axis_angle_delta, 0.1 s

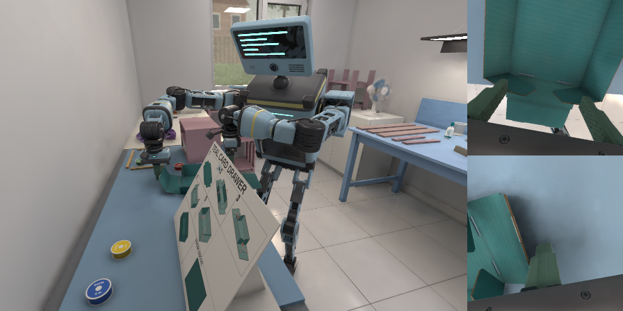R 590 -337 55, -1 0 -100, 63 -78 -1, 0. L 408 -96 109, -1 -1 -100, -78 -63 1, 100. Base. Camera 1154 383 509, -79 -48 -38, -53 85 1

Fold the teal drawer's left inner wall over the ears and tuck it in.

right position: 0.0 0.0 0.0
left position: -0.2 0.2 -0.1
base: 0.0 0.0 0.0
